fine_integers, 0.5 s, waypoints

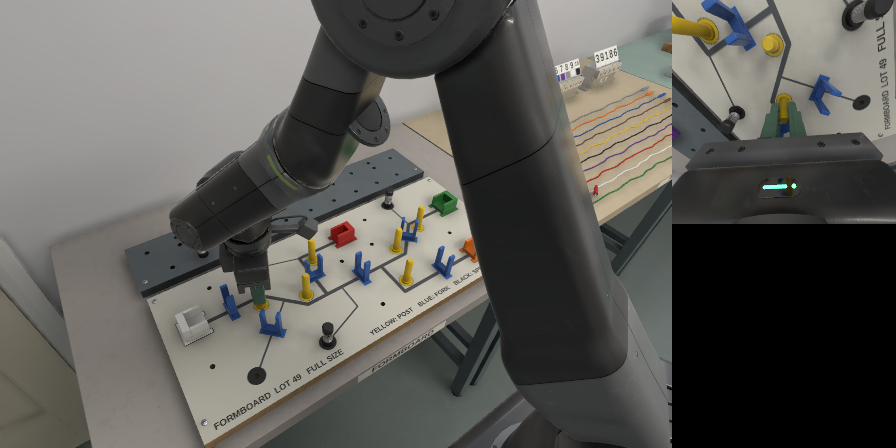R 513 175 36, 0 0 -100, -92 39 0, 12. Base. Camera 100 306 591, 60 -41 -69, -55 -83 2
51302,17465,3578,-17365,26163,-26,1165,0,0,0

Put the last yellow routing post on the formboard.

51277,17493,3436,-17360,26168,-51,2967,8,-6,0
